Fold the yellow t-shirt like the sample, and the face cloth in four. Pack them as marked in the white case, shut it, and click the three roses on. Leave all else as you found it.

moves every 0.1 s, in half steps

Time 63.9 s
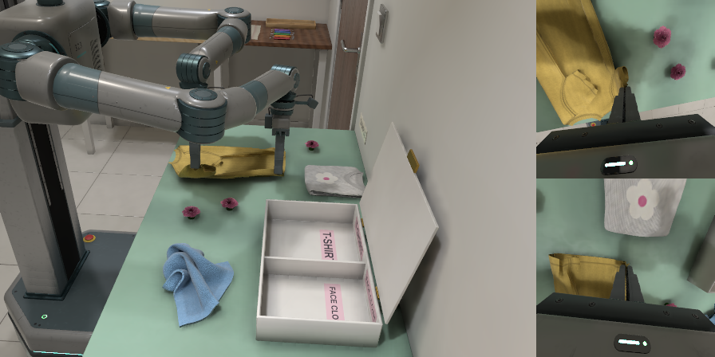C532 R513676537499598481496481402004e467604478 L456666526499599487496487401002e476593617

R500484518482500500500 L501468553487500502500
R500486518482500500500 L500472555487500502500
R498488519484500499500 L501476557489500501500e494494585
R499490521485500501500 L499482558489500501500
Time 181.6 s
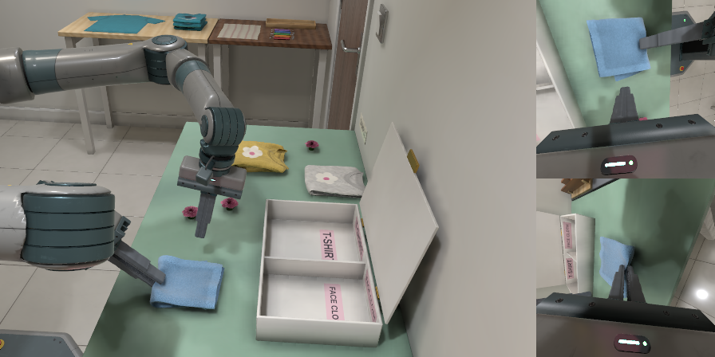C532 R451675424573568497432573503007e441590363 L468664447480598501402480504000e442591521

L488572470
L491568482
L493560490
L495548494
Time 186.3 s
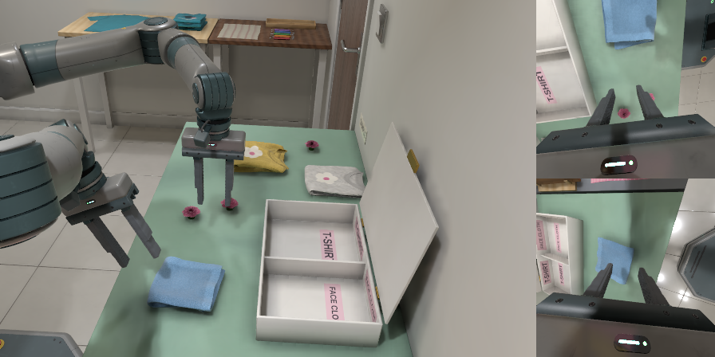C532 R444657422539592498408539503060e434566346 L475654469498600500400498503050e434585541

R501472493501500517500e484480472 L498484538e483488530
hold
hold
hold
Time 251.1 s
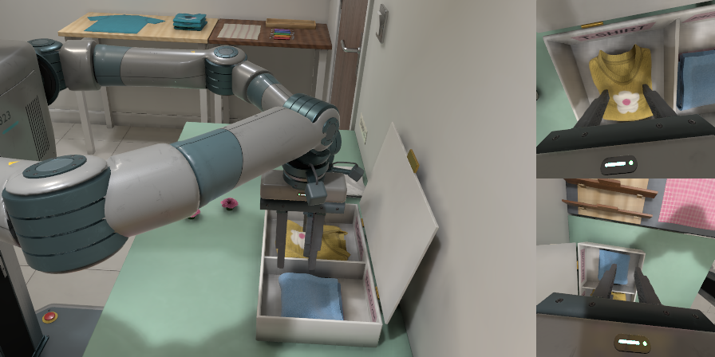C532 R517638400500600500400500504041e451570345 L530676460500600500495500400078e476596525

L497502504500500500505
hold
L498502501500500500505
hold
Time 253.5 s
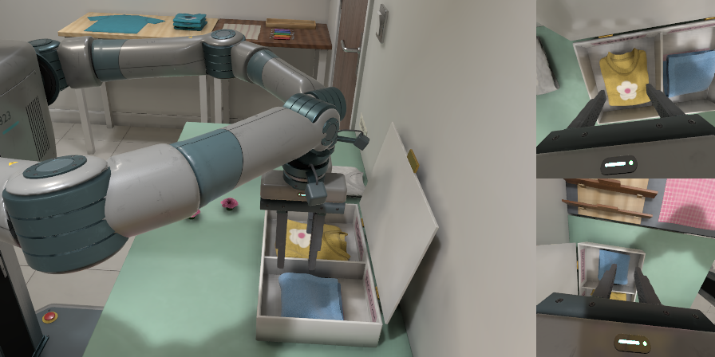C532 R517638400500600500400500504041e451571345 L530657460500600500496500400094e476587526

L498444510
L500462509
hold
hold
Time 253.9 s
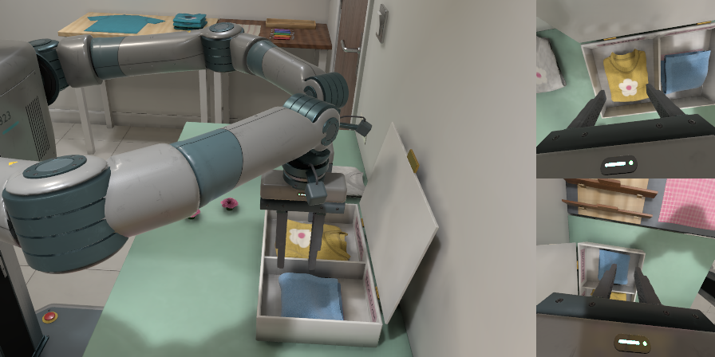C532 R517638400500600500400500504041e451571345 L530651461500600500496500400094e475583527

hold
L496498502
hold
L496500502499500498489
L503504501
L506510499500500500475
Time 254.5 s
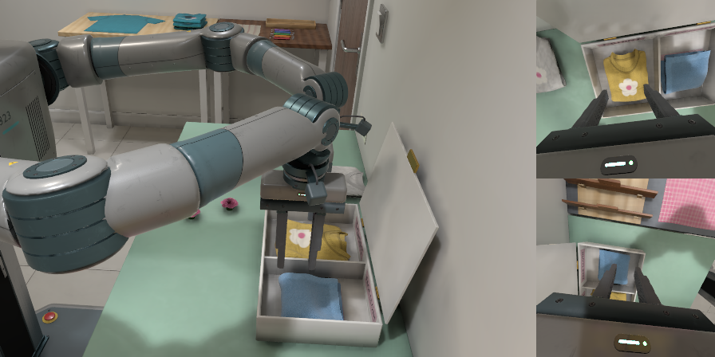C532 R517638400500600500400500504041e451571345 L530651461500600500496500400083e475583527

L513520498500500500500
L516528497500500500477
L518536496
L518542496499500498479
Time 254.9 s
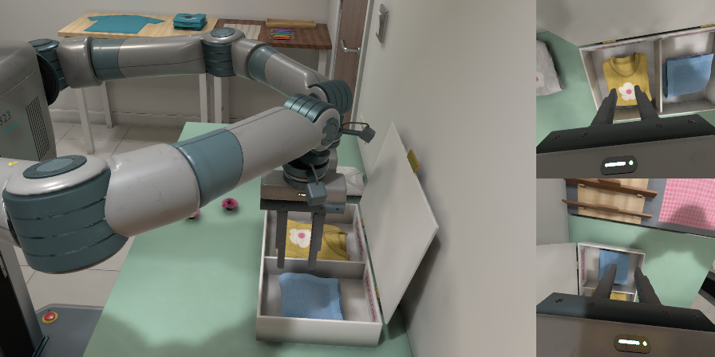C532 R517638400500600500400500504041e451571345 L532655461500600500496500400041e476586525

L516546497
L513548498499500498494
L508550498
L504550500e503526483
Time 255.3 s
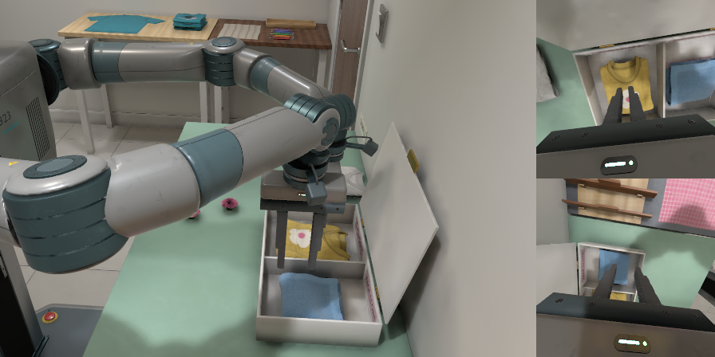C532 R517638400500600500400500504041e451571345 L535662460500600500496500400014e476590522

L500548500e504528485
L499544503e503526488
L499536503
L499530503
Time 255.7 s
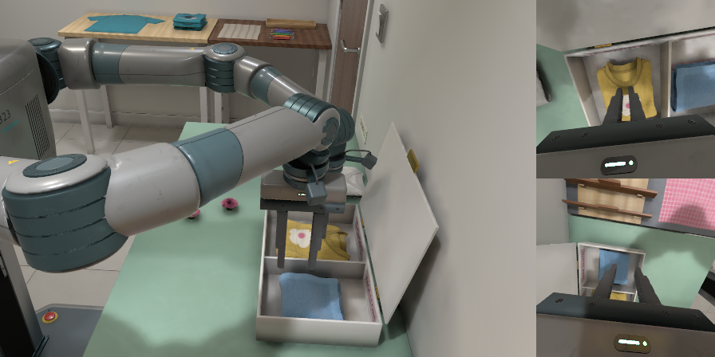C532 R517638400500600500400500504041e451570345 L535670460500600500496500400014e476594522

L498518501500500500500
hold
hold
hold
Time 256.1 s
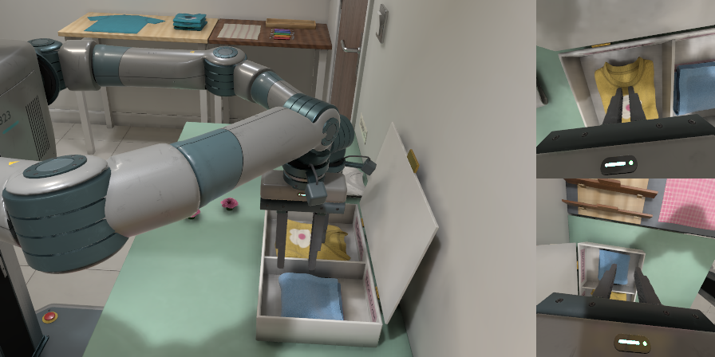C532 R517638400500600500400500504041e451570345 L536673460500600500496500400014e476595521

hold
L497504504
L496508502
L496512502
L498510501
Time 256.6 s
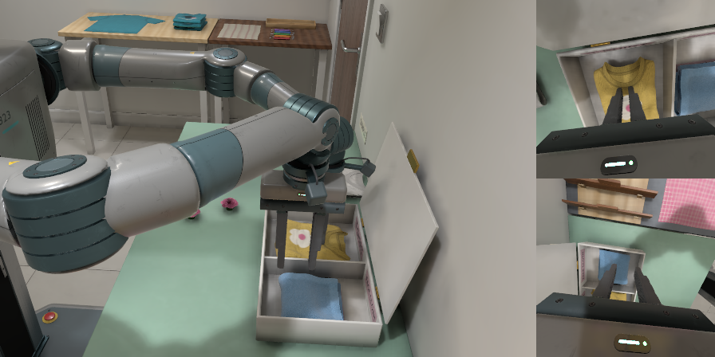C532 R517638400500600500400500504041e451570345 L535674460500600500496500400014e476596521

L498504501
L499500503500500500506
hold
hold
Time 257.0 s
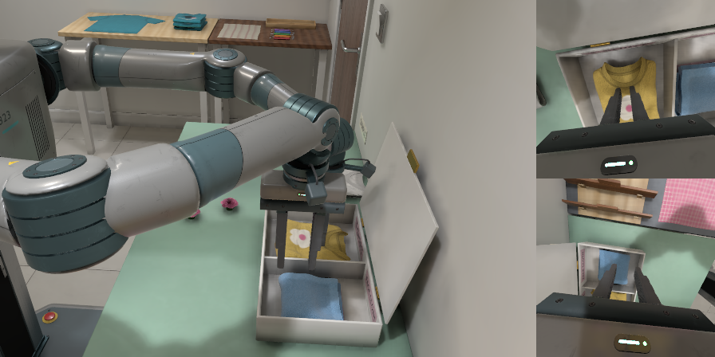C532 R517638400500600500400500504041e451570345 L536674460500600500496500400020e476597521

L496502502
L496502502500500500507
hold
L498500501500500500507
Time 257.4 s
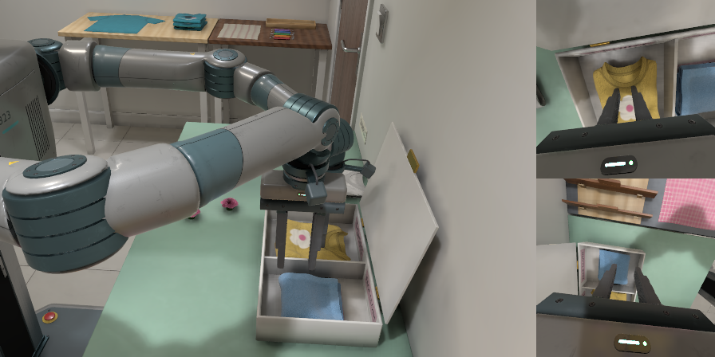C532 R517638400500600500400500504041e451570345 L536675460500600500496500400033e476597521

L498500501
L498502501500500500506
hold
L496502502499500498506
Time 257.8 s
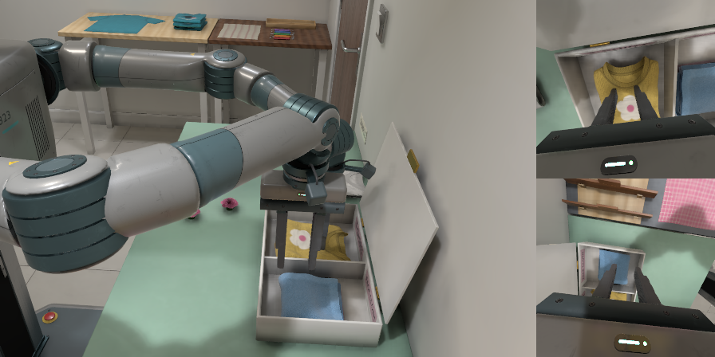C532 R517638400500600500400500504041e451570345 L536675460500600500496500400045e476597521

hold
L496500502500500500507
L498500501500500500500
L498500501500500500506
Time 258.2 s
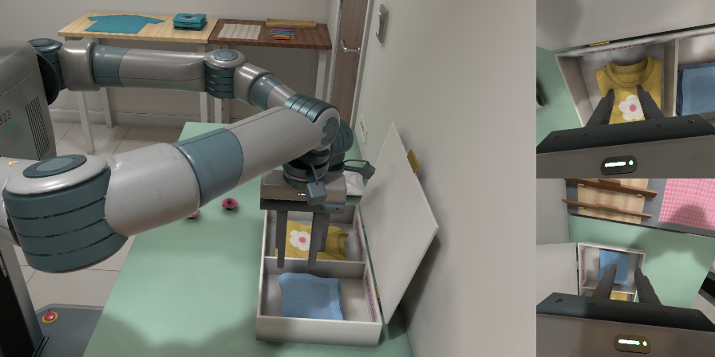C532 R517638400500600500400500504041e451570345 L535675460500600500496500400057e476597521

L498502501
L498502501500500500507
hold
L498500501500500500506
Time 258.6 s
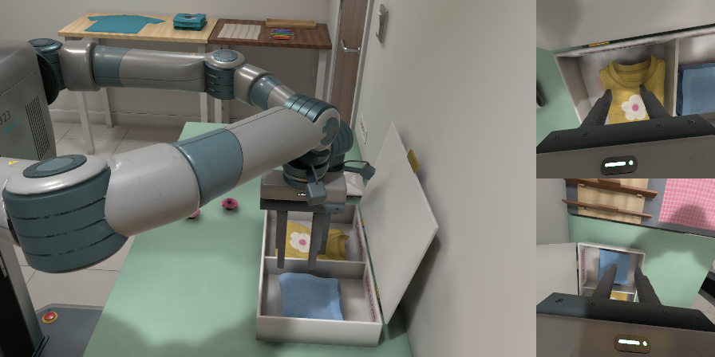C532 R517638400500600500400500504041e451570345 L536675460500600500496500400070e476597521

hold
L496502502500500500506
hold
L497502504500500500507
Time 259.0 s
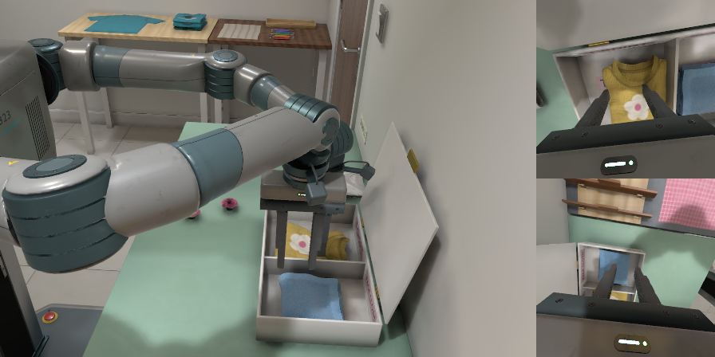C532 R517638400500600500400500504041e451570345 L535676460500600500496500400083e476597521

hold
L498500501500500500506
L498500501
L498502501500500500507
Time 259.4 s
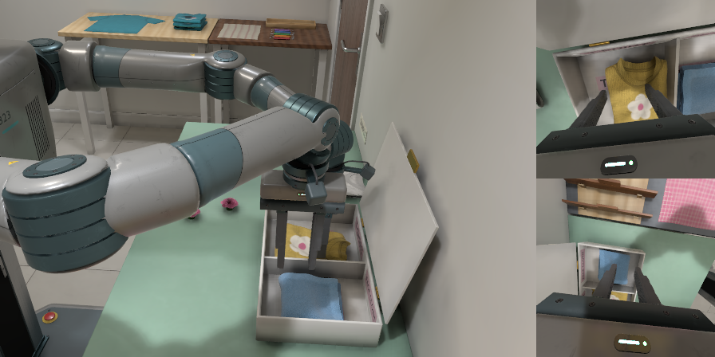C532 R517638400500600500400500504041e451570345 L536676460500600500496500400096e476598521

hold
L498502501502500499506
hold
hold
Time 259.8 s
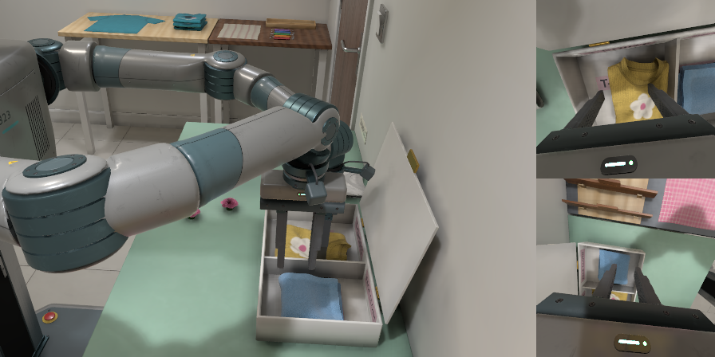C532 R517638400500600500400500504041e451570345 L536676460501600500496500400102e476598521

hold
L496500502500500500500
hold
L496500502500500500497
L497502504
